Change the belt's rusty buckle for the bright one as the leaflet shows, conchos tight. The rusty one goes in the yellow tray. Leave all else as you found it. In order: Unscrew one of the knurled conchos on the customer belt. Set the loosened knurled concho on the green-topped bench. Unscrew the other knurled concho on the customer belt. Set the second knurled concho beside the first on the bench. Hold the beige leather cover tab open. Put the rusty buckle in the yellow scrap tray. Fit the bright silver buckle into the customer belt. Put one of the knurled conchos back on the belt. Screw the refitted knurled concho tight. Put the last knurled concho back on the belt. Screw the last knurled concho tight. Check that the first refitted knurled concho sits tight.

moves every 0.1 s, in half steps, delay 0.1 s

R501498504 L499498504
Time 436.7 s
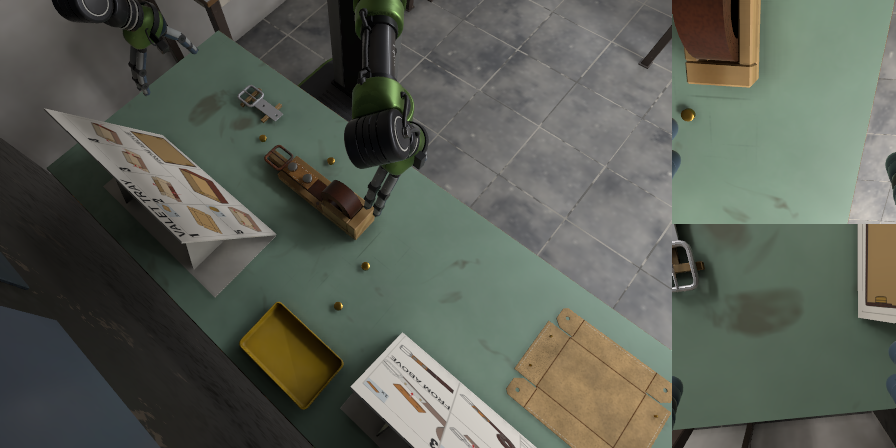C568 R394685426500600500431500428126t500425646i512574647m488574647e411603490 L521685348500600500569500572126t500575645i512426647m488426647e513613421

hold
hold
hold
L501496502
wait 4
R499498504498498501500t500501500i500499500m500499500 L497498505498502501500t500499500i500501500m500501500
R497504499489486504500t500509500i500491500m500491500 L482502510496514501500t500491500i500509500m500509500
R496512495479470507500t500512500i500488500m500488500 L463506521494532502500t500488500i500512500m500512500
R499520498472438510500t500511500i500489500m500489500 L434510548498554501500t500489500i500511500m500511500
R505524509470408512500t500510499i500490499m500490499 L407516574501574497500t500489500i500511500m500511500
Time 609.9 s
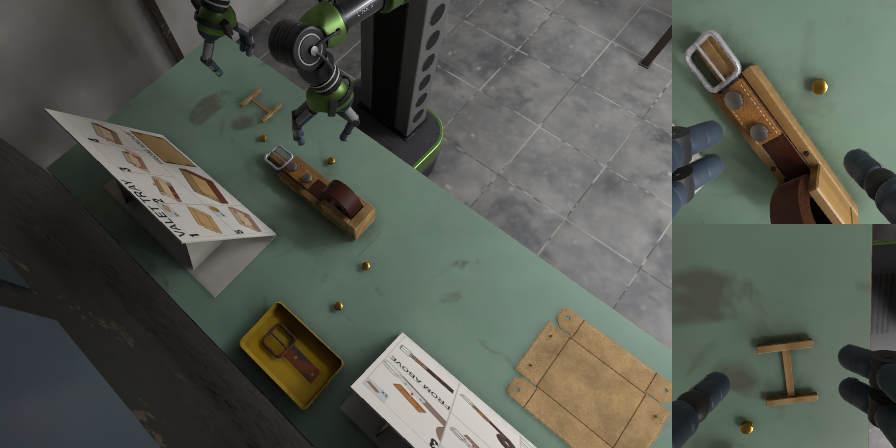C568 R428694439501600502569498572068t500457645i512542646m488542646e466632532 L482693381480597487597522511070t500544642i512457643m488457644e540632446

L464534493508500491500t500488489i500512489m500512489
L462534494506502492500t500488493i500511492m500511492
L464534493506502492500t500489498i500510497m500510497
L464532493506502492500t500498499i500502499m500502499
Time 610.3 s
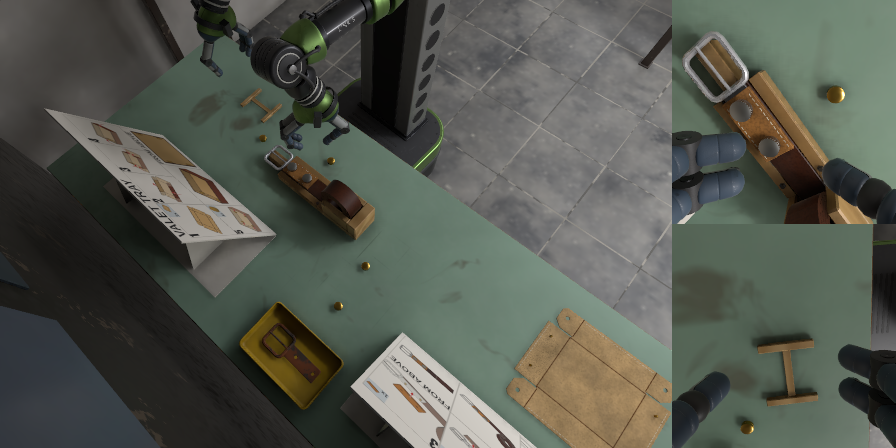C568 R427694438501600502569498572068t500457645i512542646m488542646e466632532 L475699379485599491598516511037t500527630i512473631m488473631e531631438

L465532495506500492500t500495497i500504498m500504498
L463532496506500492500t500498499i500501499m500501499
L462534494506500492500t500494498i500504499m500504499
L464534493506502492500t500492497i500506498m500506498
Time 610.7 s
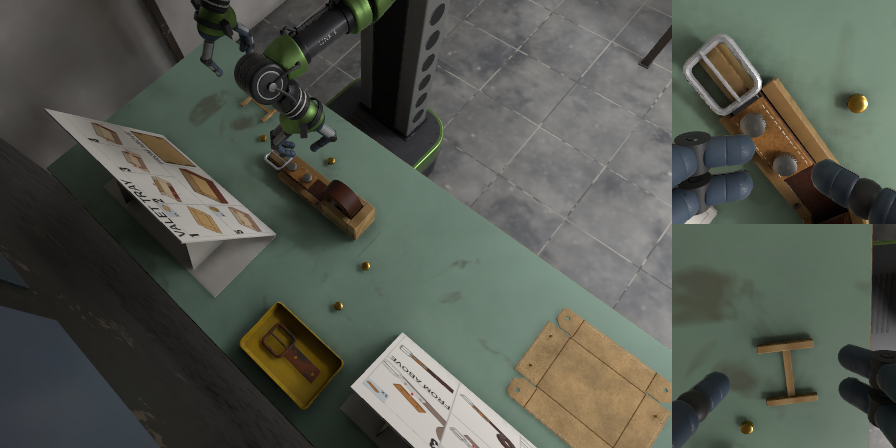C568 R427694438501600502569498572068t500457645i512542646m488542646e466632532 L469705378490599495599510511030t500523628i512476630m488476630e523629432

L464534493506502492500t500500501i500502501m500502501
L469534496506502492500t500499501i500501501m500501501
L473534496506500492500t500504503
L484536497504500492500
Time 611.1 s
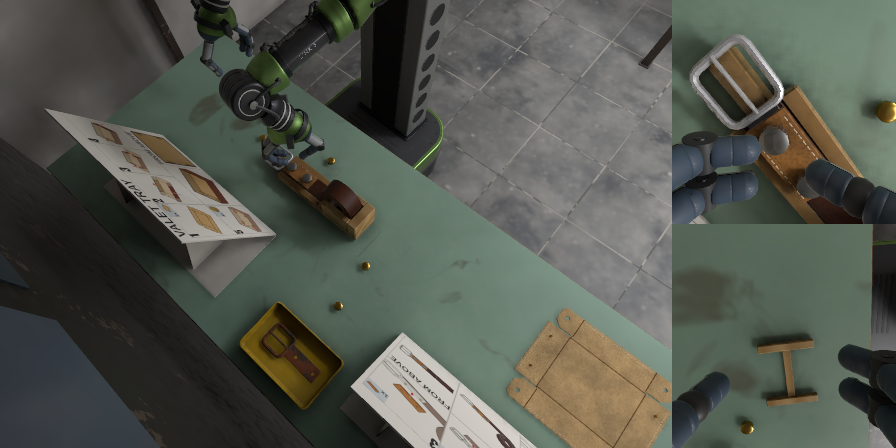C568 R427694438501600502569498572068t500457645i512542646m488542646e466632532 L464710377494600498599506511025t500520628i512479630m488478630e516626428

L491536499504500494500t500502501
L498534501
L501526502t500496500i500504500m500504500
L503516501t500495500m500505500
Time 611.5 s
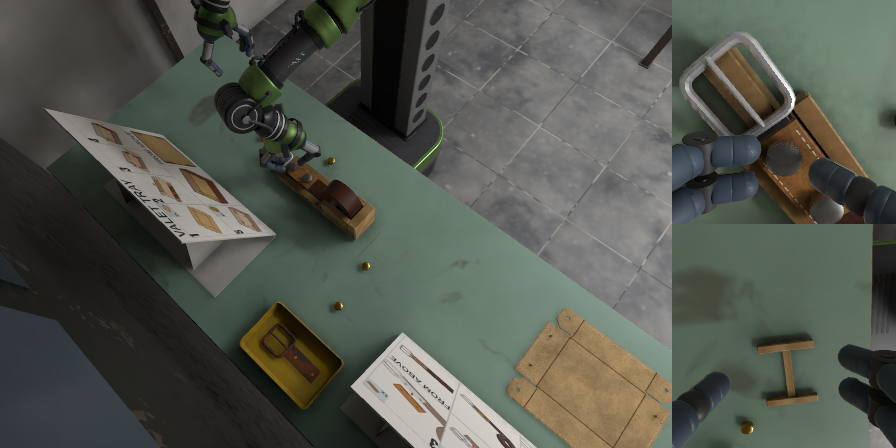C568 R427694438501600502569498572068t500457645i512542646m488542646e466632533 L463717377498600500599502511026t500522630i512479630m488479630e508622422

Lt500495500i500504500m500505500
Lt500495500i500504500m500505500
Lt500495500i500504500m500505500
Lt500500499i500504500m500505500
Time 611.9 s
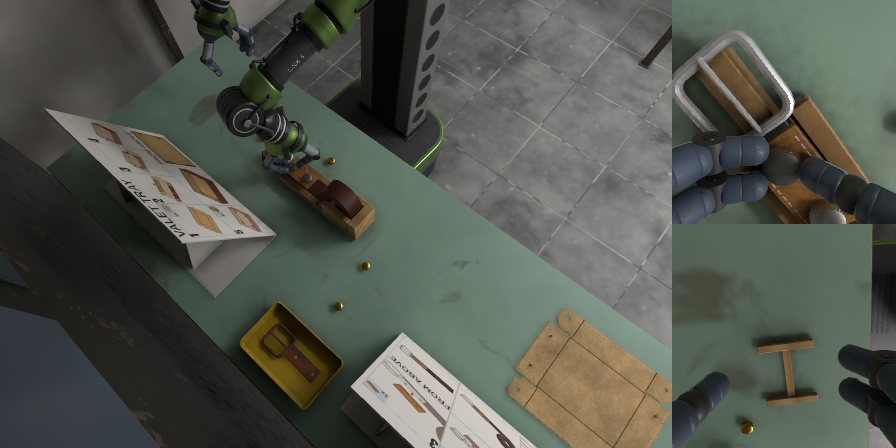C568 R427694439501600502569498573068t500457645i512542646m488542646e466632533 L463718377498600500599502511015t500516630i512484630m488485631e508622422

Lt500501500i500504501m500500499
L501500502i500504500m500500499
Lt500497499i500500499m500502499
L503500501500526500500t500493497i500502498m500505499
L503500501500572500500t500493496i500503497m500505498
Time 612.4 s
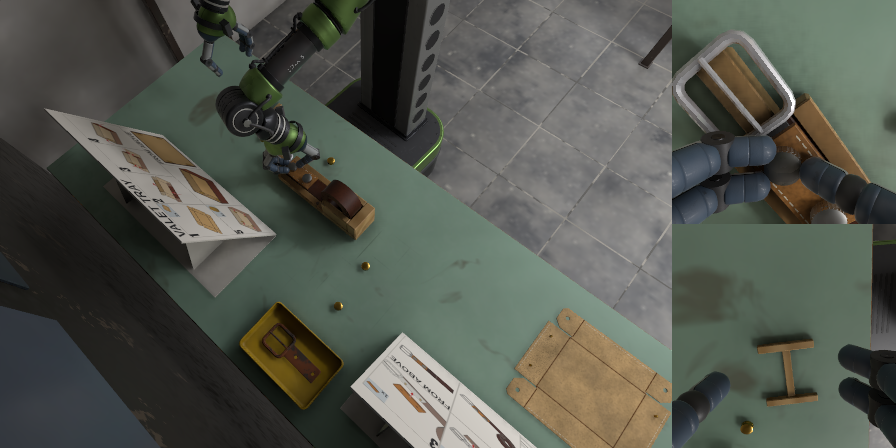C568 R427694439501600502569498572068t500457645i512542646m488542646e466632533 L463718377498600500600502509013t500516630i512486630m488486630e508622422

L503500501498616501500t500493496i500505498m500506498
L503500503498644501500t500493496i500506497m500506497
L503500503497654499500t500493496i500508496m500507496
L504502505497658499500t500494498i500507497m500505497
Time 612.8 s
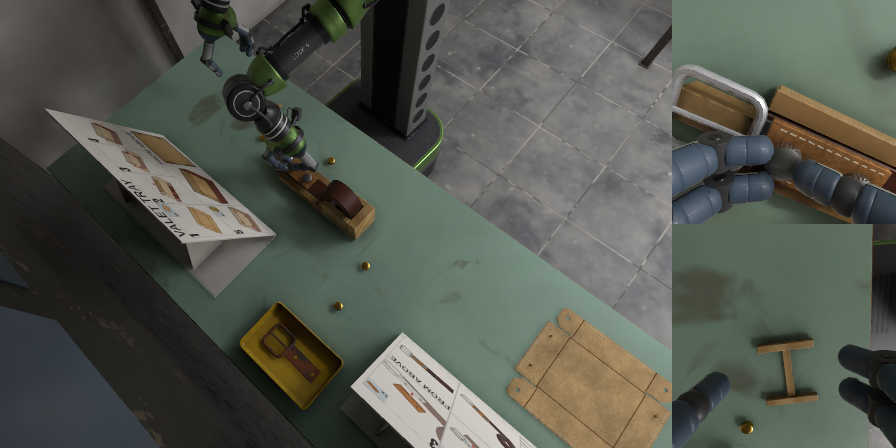C568 R428694438501600502569498573068t500457645i512542646m488542646e466632533 L463718377497600502582503443009t500513626i512485631m488488630e516627430

L504502505497658499500i500508496m500505497
L503504503497660499500t500494498m500506497
L505504503497634499500t500493498i500510495
L507504502496586499500t500492497i500511494
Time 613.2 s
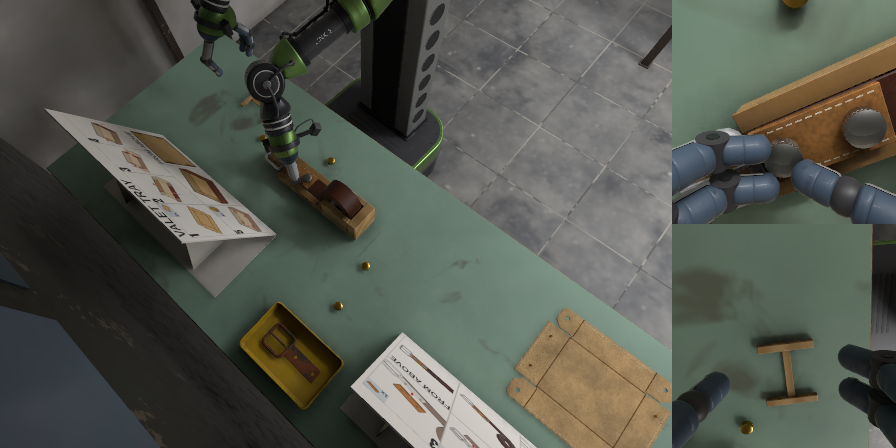C568 R427694439501600502569498572068t500457645i512542646m488542646e466632532 L462718377500600503511503401007t500512626i512484632m488492629e527631438

Li500513493
L508502504498514501500t500492496i500515492m500502498
hold
hold
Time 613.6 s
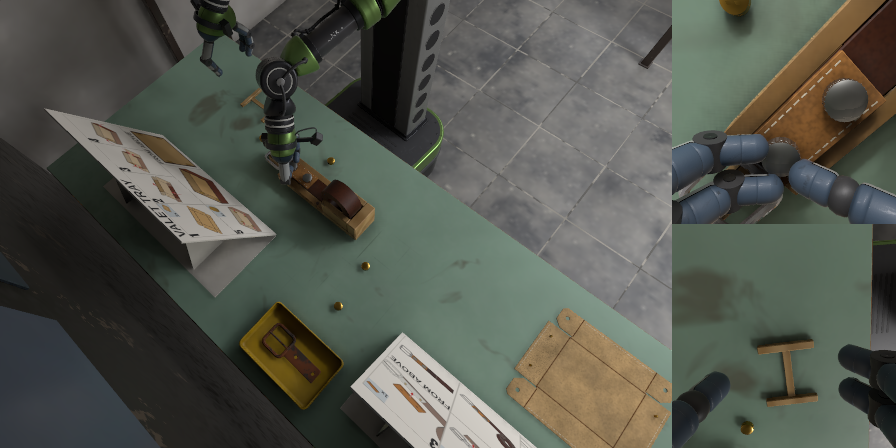C568 R427694439501600502569498572068t500457645i512542646m488542646e466632533 L462718377500600501494501400007t500512626i512483632m488493629e530631439

hold
L505502503500494500500t500494497i500512494m500501499
L505502503502490499500t500498499i500504498
L503502503502490499500t500501500i500499500m500499500
L503502503502492499500t500502500i500498500m500498500
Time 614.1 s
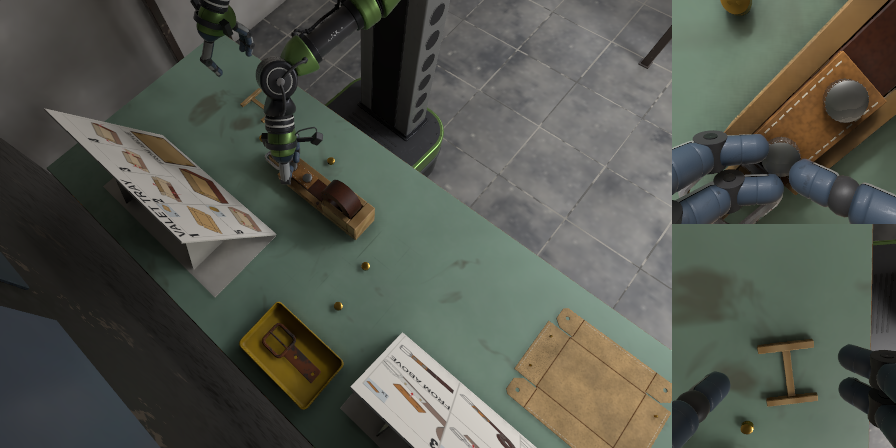C568 R427694439501600501569498573068t500457645i512542646m488542646e466632533 L462718377500600501497501400007t500512626i512483632m488493629e529631439

L505502503500494500500t500504500i500496500m500496500
L505498503t500505500i500495500m500494500
L505478503t500510502i500495499m500484501
L506450504t500507502i500498499m500482502
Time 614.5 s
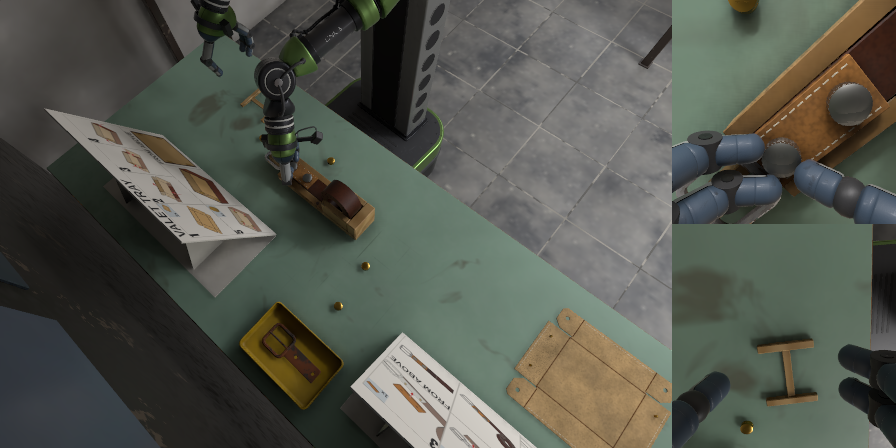C568 R427694438501600502569498573068t500457645i512542646m488542646e466632532 L462718377500600502500502400015t500516626i512479632m488490628e530631439

L510416509t500505502
L520394521t500505502i500497500m500493501
L540390544t500513504i500489502m500490503
L557398563t500520514i500481513m500484514
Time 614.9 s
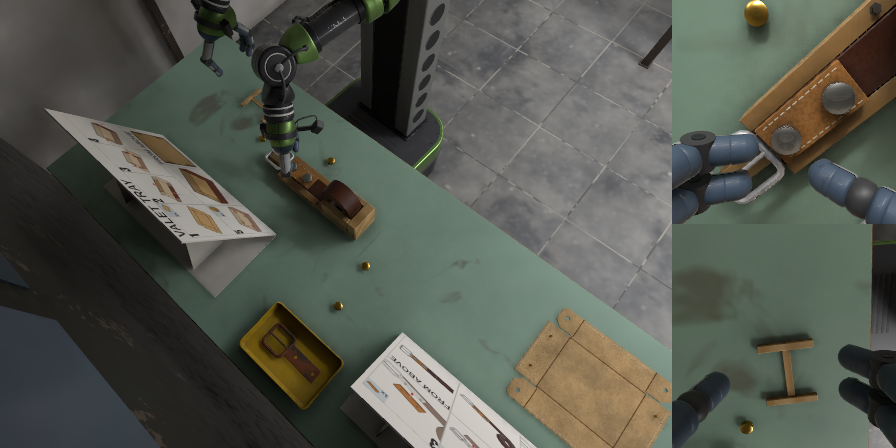C568 R427694439501600502569498573068t500457645i512542646m488542646e466632532 L464705378500600501500501400032t500524629i512476631m488474630e536632444

L563420567t500523515i500475515m500477515
L556440559m500483511
L536464538t500510505
Lt500505502
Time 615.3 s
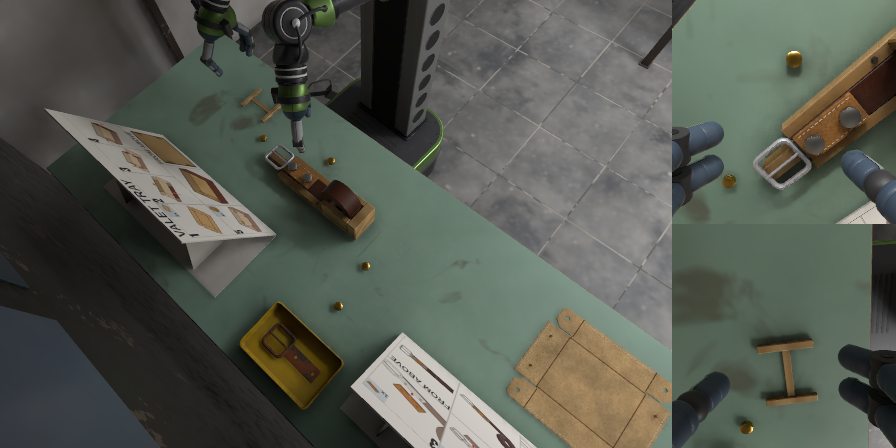C568 R428694439501600502569498573068t500457645i512542646m488542646e466632532 L473692388499600501500501400081t500548644i512450646m488451646e548632451

Lm500499501
hold
hold
hold
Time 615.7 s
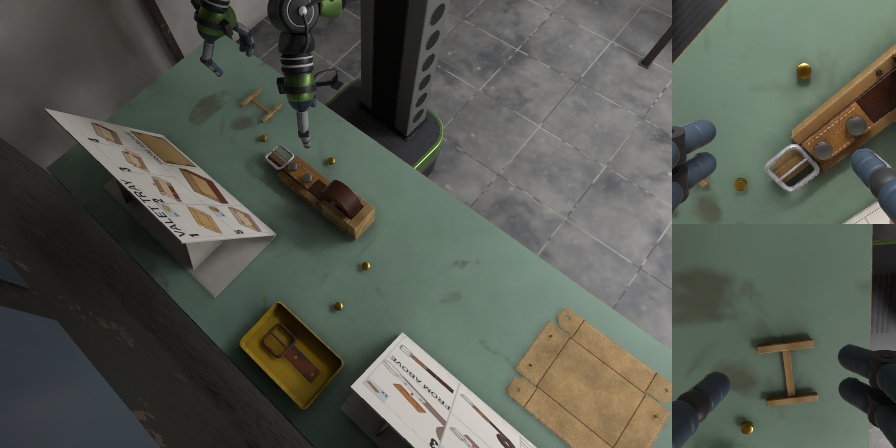C568 R427694438501600502569498572068t500457645i512542646m488542646e466632532 L474691389500600501500501400086t500552646i512449646m488449647e548632451

hold
hold
hold
hold
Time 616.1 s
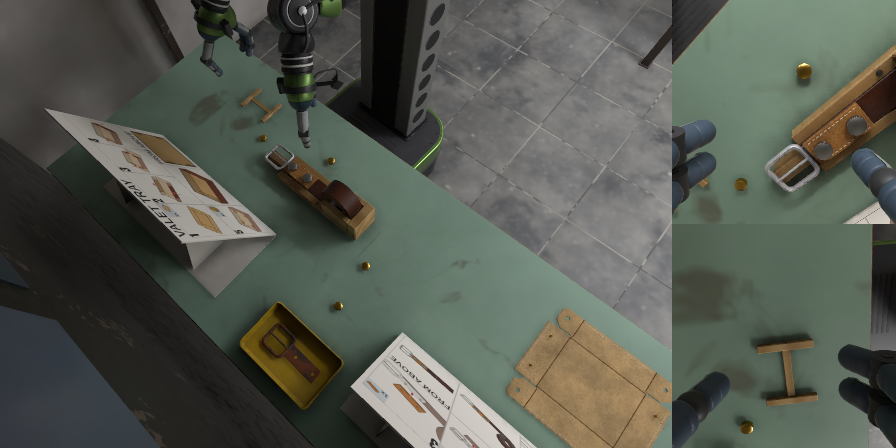C568 R428694439501600502569498572068t500457645i512542646m488542646e466632532 L475691390500600501500501400086t500552646i512449646m488449647e548632451

hold
hold
hold
hold
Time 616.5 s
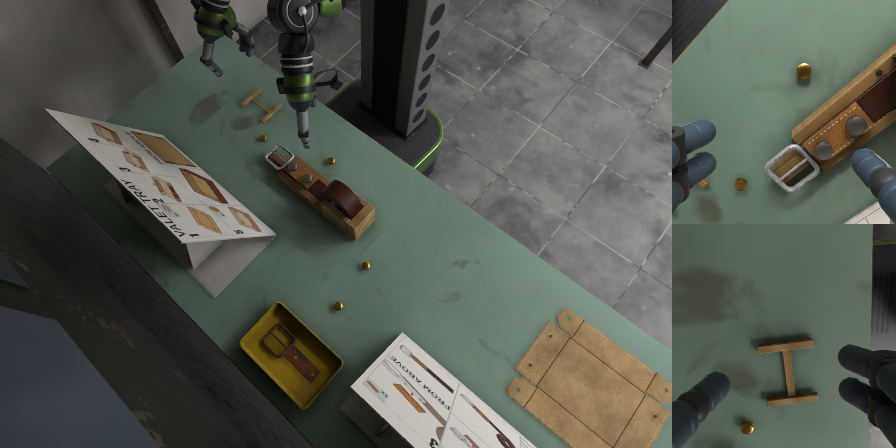C568 R427694438501600502569498572068t500457645i512542646m488542646e466632532 L474691389500600502500502400086t500552646i512449646m488449647e548632451

hold
hold
hold
hold
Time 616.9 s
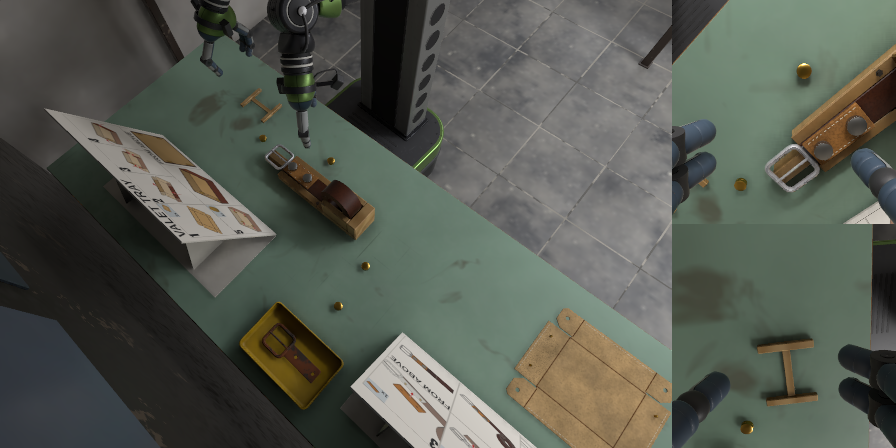C568 R427694439501600502569498572068t500457645i512542646m488542646e466632532 L474691389500600501500501400086t500552646i512449646m488449647e548632451

done
